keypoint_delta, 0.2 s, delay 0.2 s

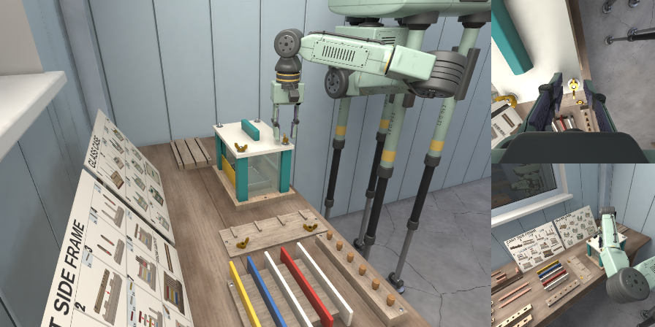R 113 314 820, 0 100 0, 99 0 11, 37. Base. Camera 1252, 0 45 89, 100 1 0

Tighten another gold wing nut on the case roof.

R495497479499500499499500500
